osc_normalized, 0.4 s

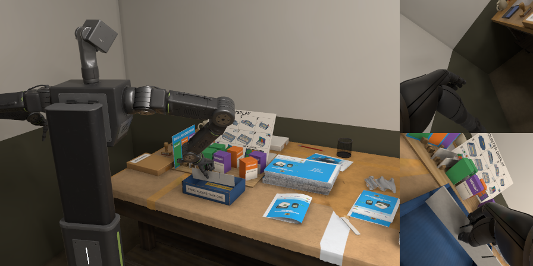R 328 -401 883, 2 -27 -96, 95 -29 10, 0, tips 13 33 105, 20 45 105, 5 44 106, -9 36 47, -18 35 43. L 394 461 1042, 18 16 -97, -98 9 -17, 81, tips 12 10 103, 17 -89 104, 3 -90 106, -11 -91 102, -24 -88 86. Base. Camera -1288 -698 1672, 93 19 -33, 19 -98 -3

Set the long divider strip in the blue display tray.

[-0.002, -0.011, -0.129, 0.061, -0.030, -0.002, 1.00, 0.000, 0.000, 0.000, 0.000, 0.000, 0.000, 0.000, 0.000, 0.000, 0.000, 0.000, 0.000, 0.000, 0.000, 0.000, 0.000, 0.000, 0.000, 0.000, 0.000, 0.000, -1.00, 0.000, 0.000, 0.000, 0.000, 0.000, 0.000, 0.000, 0.000, 0.000, 0.000, 0.000, 0.000, 0.000, 0.000, 0.000, 0.000, 0.000, 0.000]
